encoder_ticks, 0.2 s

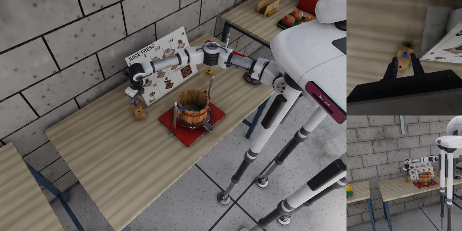R joints -30 88 -92 59 -103 79 -127, 613 602 829, 20 14 -97, 61 -79 1, 34. Torso joints 602. Base. Camera -228 721 1806, 54 -22 -81, -38 -93 0
1703,3044,1002,2723,880,2949,606,34,602,0,0,2048

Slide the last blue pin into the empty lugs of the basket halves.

1702,3037,998,2721,876,2942,607,34,602,0,0,2048
